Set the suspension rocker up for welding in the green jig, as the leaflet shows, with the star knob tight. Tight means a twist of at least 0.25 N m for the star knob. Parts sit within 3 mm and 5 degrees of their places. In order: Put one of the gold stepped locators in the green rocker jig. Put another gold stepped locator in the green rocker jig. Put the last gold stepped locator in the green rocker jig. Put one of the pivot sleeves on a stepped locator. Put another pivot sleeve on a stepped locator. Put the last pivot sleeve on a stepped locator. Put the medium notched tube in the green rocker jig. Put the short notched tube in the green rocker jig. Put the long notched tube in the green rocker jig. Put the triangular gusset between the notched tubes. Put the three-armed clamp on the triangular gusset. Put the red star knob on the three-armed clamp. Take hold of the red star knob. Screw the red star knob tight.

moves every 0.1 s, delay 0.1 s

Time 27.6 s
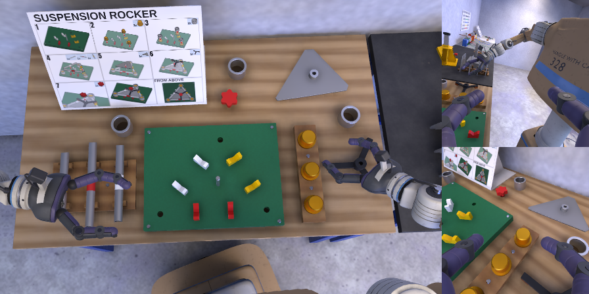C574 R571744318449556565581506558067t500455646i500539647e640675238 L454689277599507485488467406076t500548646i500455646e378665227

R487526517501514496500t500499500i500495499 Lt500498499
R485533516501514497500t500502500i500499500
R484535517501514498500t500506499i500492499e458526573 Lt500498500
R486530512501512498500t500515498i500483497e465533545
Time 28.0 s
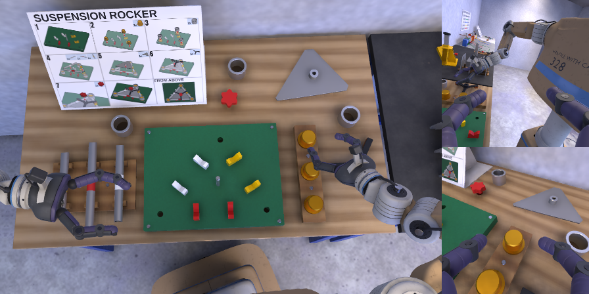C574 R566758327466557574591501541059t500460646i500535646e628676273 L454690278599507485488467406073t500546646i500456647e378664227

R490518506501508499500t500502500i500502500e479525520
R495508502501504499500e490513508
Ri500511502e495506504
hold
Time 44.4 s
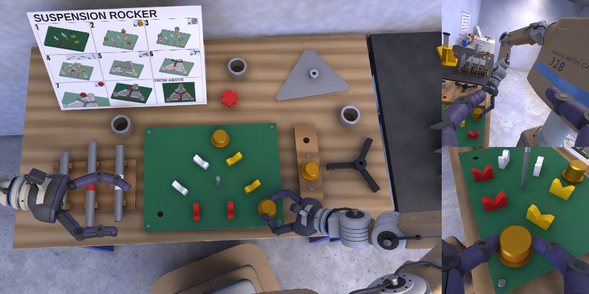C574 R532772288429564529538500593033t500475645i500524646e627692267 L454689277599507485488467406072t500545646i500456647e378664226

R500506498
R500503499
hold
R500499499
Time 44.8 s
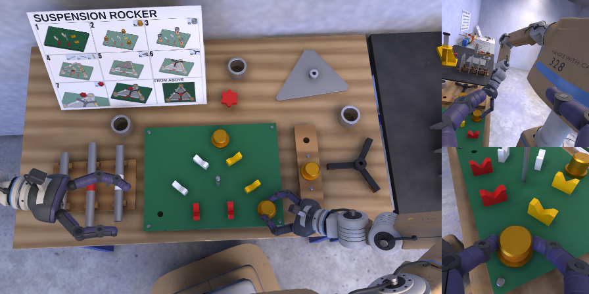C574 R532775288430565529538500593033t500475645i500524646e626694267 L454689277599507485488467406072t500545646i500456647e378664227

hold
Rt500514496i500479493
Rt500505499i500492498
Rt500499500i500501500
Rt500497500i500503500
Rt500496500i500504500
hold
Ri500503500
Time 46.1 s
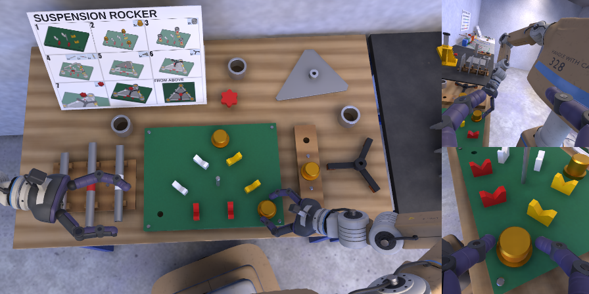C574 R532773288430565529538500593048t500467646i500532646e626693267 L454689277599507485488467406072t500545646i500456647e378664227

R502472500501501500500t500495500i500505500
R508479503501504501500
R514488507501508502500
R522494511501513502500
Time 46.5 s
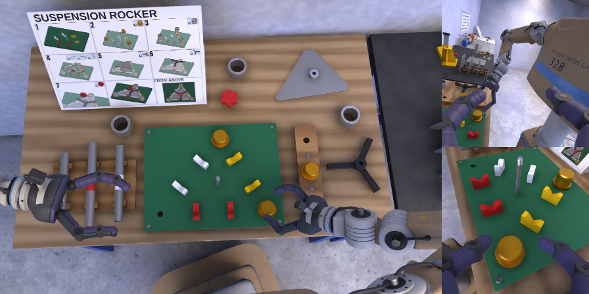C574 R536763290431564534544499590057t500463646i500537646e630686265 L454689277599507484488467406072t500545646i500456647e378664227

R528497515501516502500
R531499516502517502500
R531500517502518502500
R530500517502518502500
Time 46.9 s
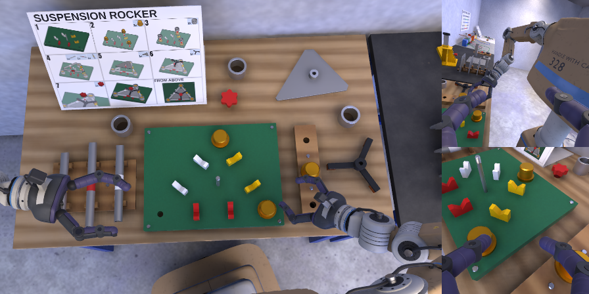C574 R549763298440561551565500576058t500462646i500537646e632683262 L454689277599507485488467406072t500545646i500456647e378664227

R530499516502517502500
R529499516502517502500
R527499515502516501500
R519499510502512501500
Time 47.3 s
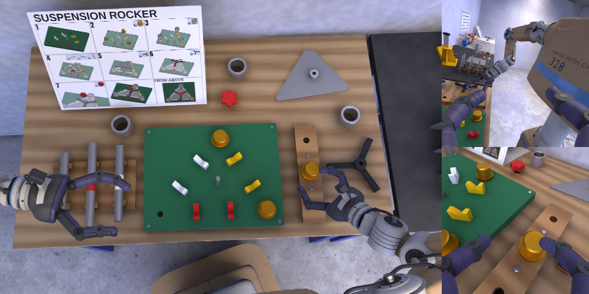C574 R562763306452559566581500559058t500462646i500537646e633682261 L454689277599507485488467406072t500545646i500456647e378664227

R512499506502507500500
R505498502501503500500
R501498500
hold
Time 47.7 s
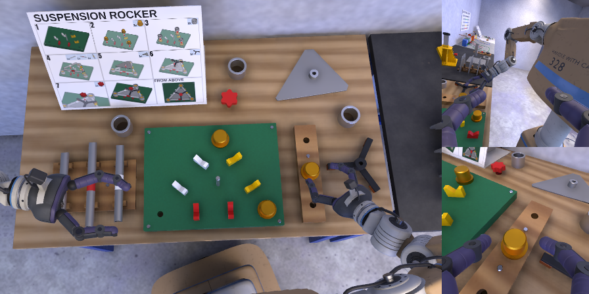C574 R565763308456557569585500553058t500462646i500537646e633683260 L454689277599507485488467406072t500545646i500456647e378664227

hold
R498501500t500505500i500495500
R497505501
R496511504t500501500i500499500
R495516507500501500500t500505500i500492499
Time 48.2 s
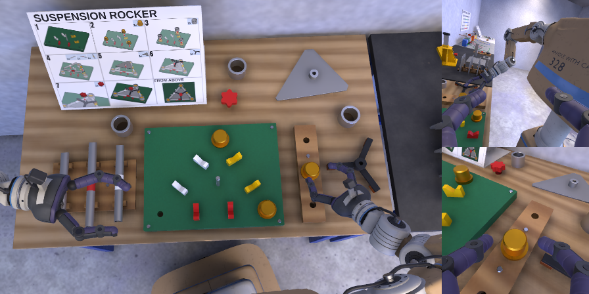C574 R565765308456557569585500553051t500466646i500534647e632686261 L454689277599507485488467406072t500545646i500456647e378664227

R494517508t500500501i500499500
R494517507t500505500i500492499
R495513505t500499500i500502500
R497506502e495506505
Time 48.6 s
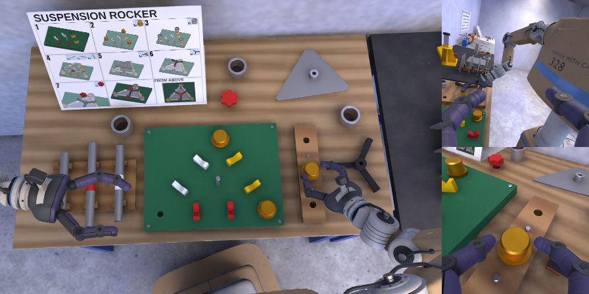C574 R562773312457557570585500553043t500469646i500529646e629692262 L454689277599507485488467406072t500545646i500456647e378664227

R499502500i500503501
hold
hold
Rt500505500i500495500
hold
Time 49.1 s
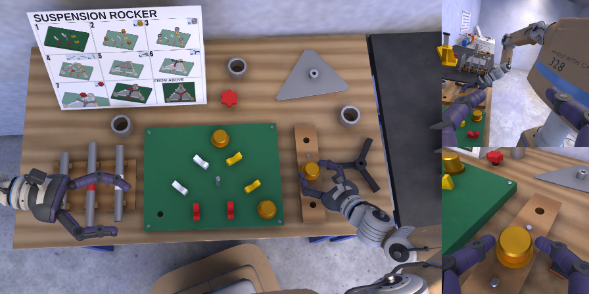C574 R562774313457557570585500553048t500468646i500532647e629693263 L454689277599507485488467406072t500545646i500456647e378664226

Rt500505500i500495500
Rt500505500i500495500
Rt500505500i500495500
Rt500499500i500495500
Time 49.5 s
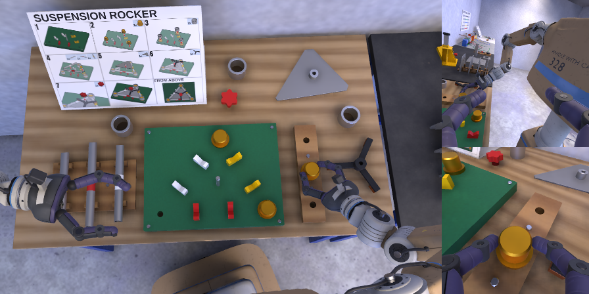C574 R562774313457558570585500553036t500474646i500526647e629693263 L454689277599507485488467406072t500545646i500456647e378664227

Rt500506498i500490497
Rt500514496i500480493
Rt500521493i500473489
hold
Rt500520493i500473489
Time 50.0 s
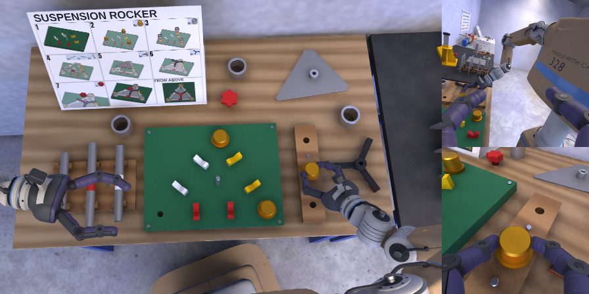C574 R562774313457558570585500553033t500475646i500524646e629693263 L454689277599507485488467406072t500545646i500456647e378664227

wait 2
R499491498
R499482498
R499468499
R498456499
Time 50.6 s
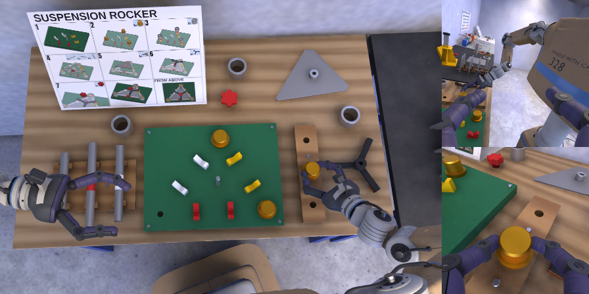C574 R562769313457558570585500552033t500475646i500524646e631687263 L454689277599507484488467406072t500545646i500456647e378664227

R492451497501498500500
R483451494501496500500
R472461491500493500500
R462473489500490501500
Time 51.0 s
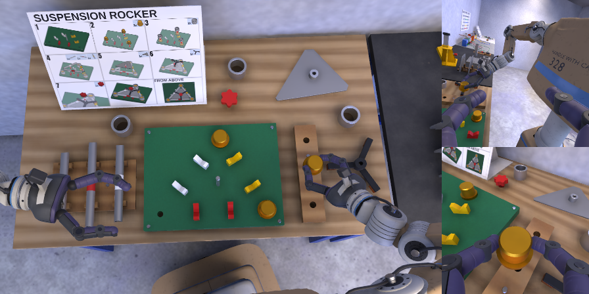C574 R557750311455558568583499556033t500475646i500524646e634676262 L454689277599507484488467406072t500545646i500456647e378664227

R455485487500488501500
R451495485500488500500
R449498485500488500500
R449498484500487501500
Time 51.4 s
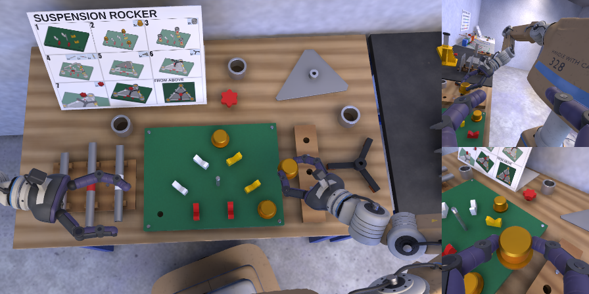C574 R539745307445558561574500567033t500475646i500524646e631683265 L454689277599507484488467406072t500545646i500456647e378664227

R450499484500487501500e475526522
R448499484500487500500
R449498485500487500500
R451499485500487500500
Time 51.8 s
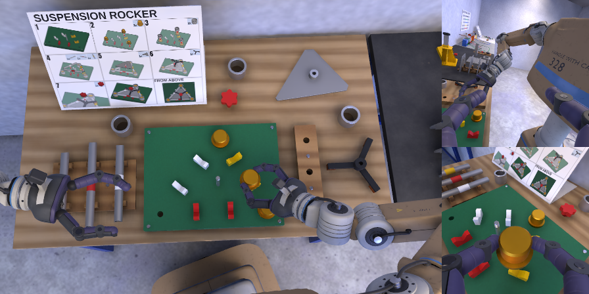C574 R513745300434558548558499581033t500475646i500524646e617698277 L454689277599507485488467406072t500545646i500456647e378664226

R451499484500487500500
R449498484499487500500
R450499485499488500500
R450500485500488500500
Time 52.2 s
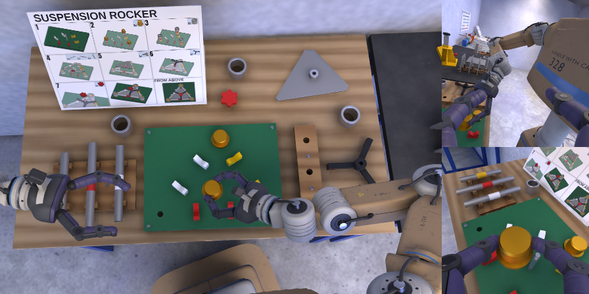C574 R491745294426557534541500591033t500475646i500524646e598704287 L454689277599507485488467406072t500545646i500456647e378664226

R452503485500487500500e453502518
R453508485500487500500e455502513
R459519488499489500500e461509503
R469530490499492500500e472515495
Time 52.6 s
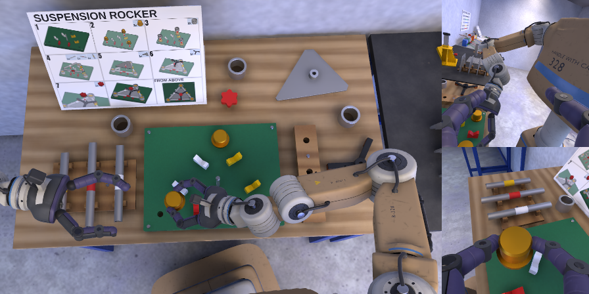C574 R472747289421558522526499597033t500475646i500524646e583706292 L454689277599507485488467406072t500545646i500456647e378664226

R481535493500495501500e482517491
R491536496e490516489
R499527499e496512490
R502517500500500500500
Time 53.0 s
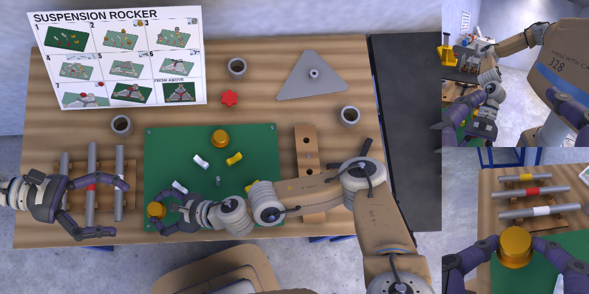C574 R461763285420558515518500598033t500475646i500524646e573713288 L453689277599507485488467406072t500545646i500456647e377664226

R503508499
hold
hold
hold
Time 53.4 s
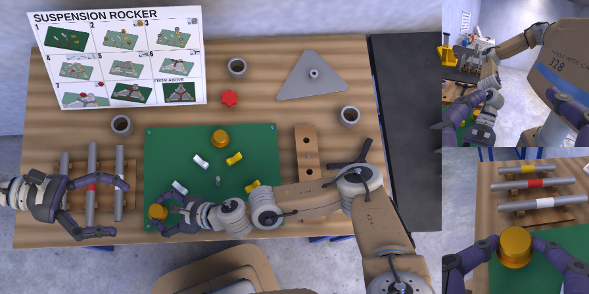C574 R461767286420558515518500598033t500475646i500524646e573714287 L453689277599507485488467406072t500545646i500456647e378664226

hold
hold
hold
R502498500
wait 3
R501501499
R501503499
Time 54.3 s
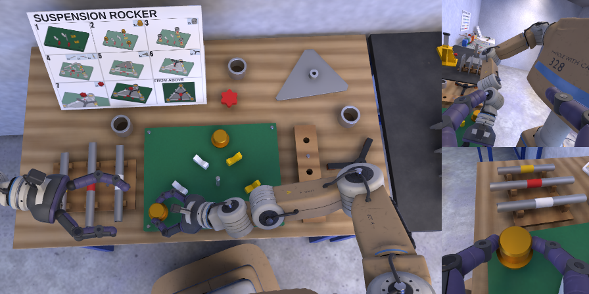C574 R462767286420558515518500598033t500475646i500524646e573714287 L453689277599507485488467406072t500545646i500456647e378664226

R501505499
R501507499
R501510498
R501512499
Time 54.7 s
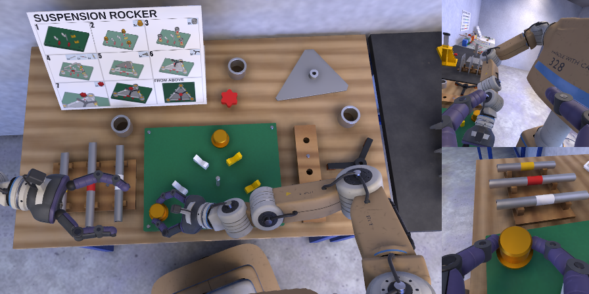C574 R462770286420558514518500598033t500475646i500524646e573716286 L453689277599507485488467406072t500545646i500456647e378664226

R501510499
R502506499
R501502499
R501500500
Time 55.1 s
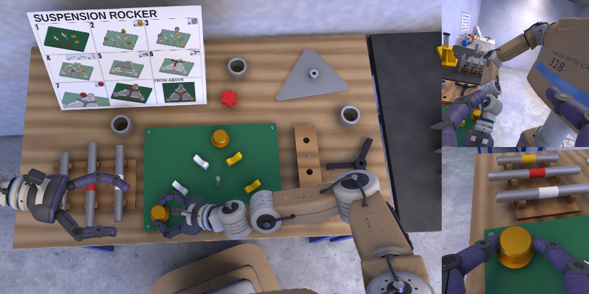C574 R462774286420558514518500598033t500475646i500524646e573718284 L453689277599507485488467406072t500545646i500456647e378664226

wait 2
Rt500510497i500486496
Rt500501500i500499500
Rt500498500i500502500
Rt500496500i500504500
Rt500495500i500506500
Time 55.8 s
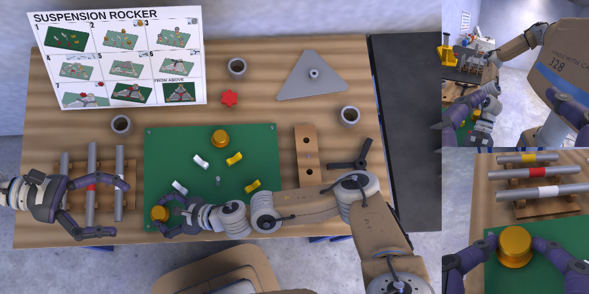C574 R462775286420558515518500598038t500472646i500526647e573718284 L453689277599507485488467406072t500545646i500456647e378664226

Rt500495500
Rt500498500i500503500
hold
R501495498t500499500i500502500
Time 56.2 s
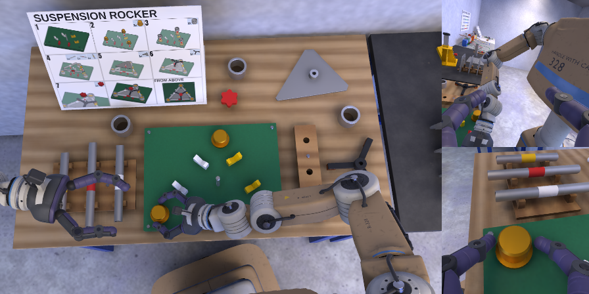C574 R462775286420558515518500598046t500468646i500531647e573718284 L453689277599507485488467406072t500545646i500456647e378664226

R501488499
R501476500e502490510
R502462499t500499500e503484515
R508457502500502500500t500488500i500512500e509482515
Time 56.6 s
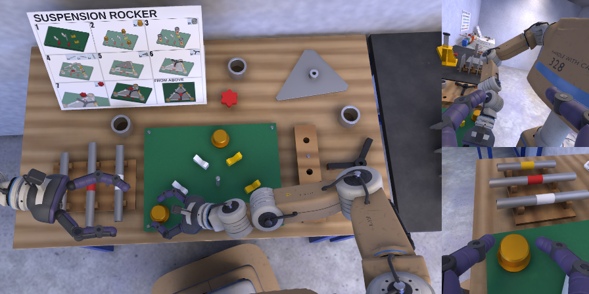C574 R462765286420558515518500598049t500467646i500532647e574714288 L453689277599507485488467406072t500545646i500456647e377664226

R517464506500504500500e516484510
R529475511500507500500e526487505
R540488517500511501500e536491498
R547496520500513501500
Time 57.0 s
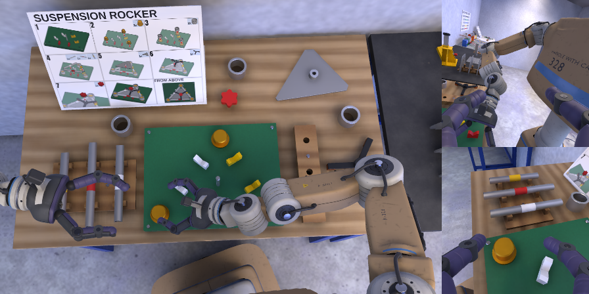C574 R471754290421558522526500596071t500456646i500543647e581709290 L453689277599507485488467406072t500545646i500456647e377664226

R549498521500513500500
R550499522500514500500
R550500522500514500500
R549499521501514500500
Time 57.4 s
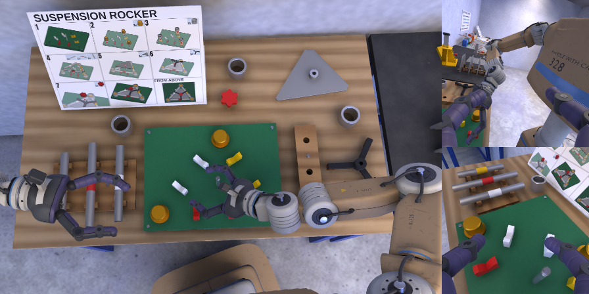C574 R495754301428558538547500588072t500455646i500544647e604705283 L454689277599507485488467406072t500545646i500456647e378664226

R549499521501514500500e532485486
R549500522501514500500e529482487
R549499522500514500500
R549499521500514500500
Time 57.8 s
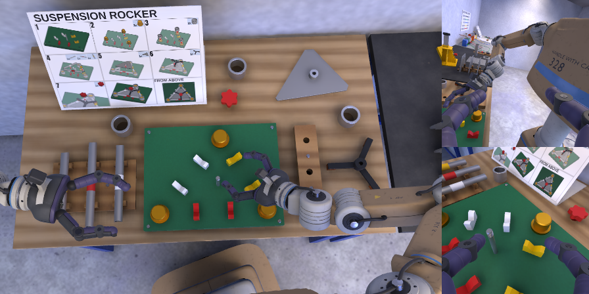C574 R517754311438558552564500576072t500455646i500544647e617697276 L454689277599507485488467406072t500545646i500456647e378664226

R547499520501514500500
R547499521501514500500
R548499522501514500500
R548499522500514500500
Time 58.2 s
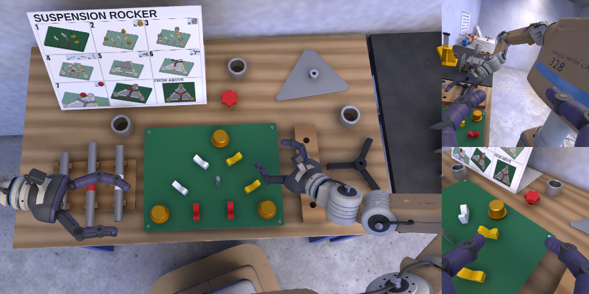C574 R538754321449557564579500562072t500455646i500544647e626689270 L454689277599507485488467406072t500545646i500456647e378664226

R548499522500514500500
R549499521501514500500
R548498521501514500500
R547498521500514499500
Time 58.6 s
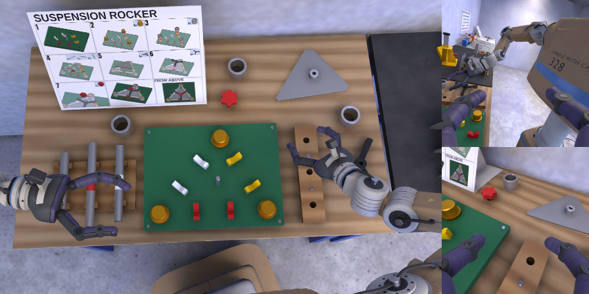C574 R560754331463557573590500544072t500455646i500544647e631681266 L454689277599507485488467406072t500545646i500456647e378664226

R548498522500514499500
R540500517500512500500
R524501510500507500500
R514502506501504499500
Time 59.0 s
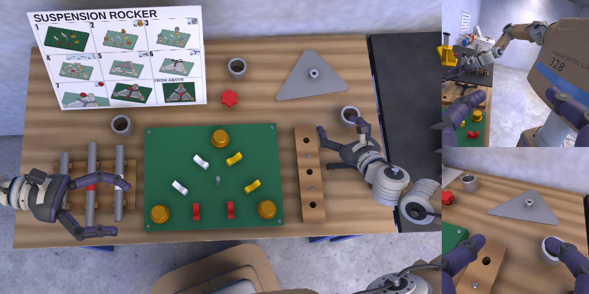C574 R577754339476557578596501529072t500455646i500544647e633676264 L454689277599507485488467406072t500545646i500456647e378664226

R510502504501504499500
R510503503500504500500
R511503504500503500500
R510503504500503500500
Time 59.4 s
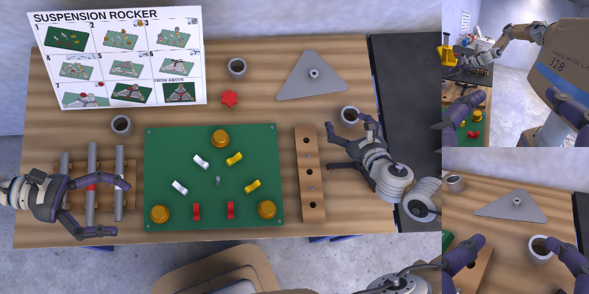C574 R582756341480557580597500525072t500455646i500544647e633677264 L454689277599507485488467406072t500545646i500456647e378664226

R510503504500503500500e501506496
R515509506500505500500e501515492
R524523509500507499500e498525492
R524526509501507500500e495527495
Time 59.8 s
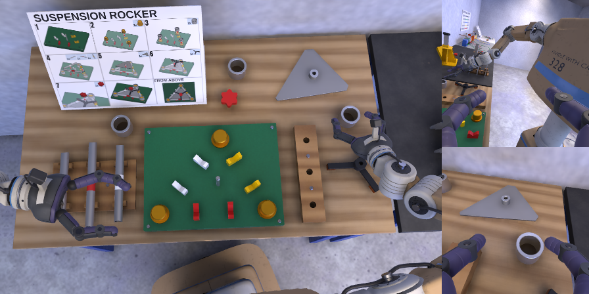C574 R590762345486557581598500518072t500455646i500544647e633683262 L454689277599507485488467406072t500545646i500456647e378664226

R514520505501504500500e495521497
R504511501
R500503499
hold
